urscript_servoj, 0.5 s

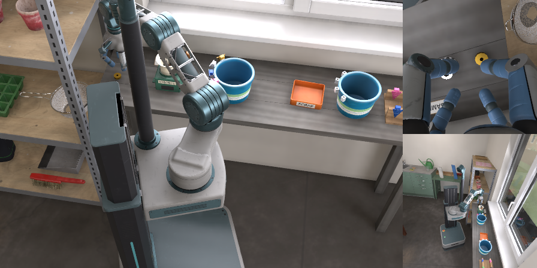R joints -61 -59 45 66 0 68 23, -112 570 98, 0 1 -100, -13 99 1, 52, tips 0 -36 157, 36 0 157, 0 36 157, -36 0 157. Torso joints 518. Base. Camera -66 -921 1494, 11 61 -79, 98 -19 -1
servoj([-1.0680, -1.0369, 0.7864, 1.1524, -0.0005, 1.1949, 0.4087])
rq_move(172)
set_thumb([0.000, -0.036, 0.157])
set_index([0.036, 0.000, 0.157])
set_middle([0.000, 0.036, 0.157])
set_ring([-0.036, 0.000, 0.157])
set_torso([0.518])
set_base([0.000, 0.000, 0.0000])

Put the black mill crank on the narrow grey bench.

servoj([-0.9090, -1.0626, 0.5024, 1.3363, -0.0205, 1.3033, 1.0605])
set_thumb([0.000, -0.035, 0.157])
set_base([0.000, 0.000, -0.0003])
